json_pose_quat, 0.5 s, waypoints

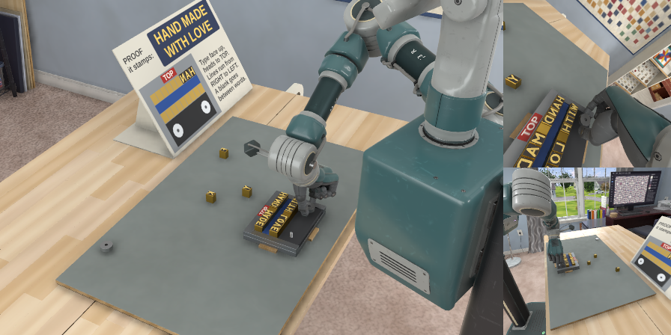R 378 -103 50, 1 -3 -100, 23 -97 3, 14, tips 12 27 124, 16 66 126, 6 44 71, -9 40 63, -21 39 56. Camera -283 707 885, 59 -57 -58, -70 -72 0
{"arm": {"position": [0.378, -0.103, 0.050], "rotation": [0.015, 0.993, 0.117, 0.003], "gripper": 0.014, "thumb": [0.012, 0.027, 0.124], "index": [0.016, 0.066, 0.126], "middle": [0.006, 0.044, 0.071], "ring": [-0.009, 0.040, 0.063], "little": [-0.021, 0.039, 0.056]}}

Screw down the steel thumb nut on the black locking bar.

{"arm": {"position": [0.377, -0.103, 0.051], "rotation": [0.017, 0.959, 0.283, 0.007], "gripper": 0.017, "thumb": [0.014, 0.024, 0.124], "index": [0.015, 0.068, 0.126], "middle": [0.006, 0.044, 0.073], "ring": [-0.009, 0.040, 0.065], "little": [-0.021, 0.039, 0.059]}}
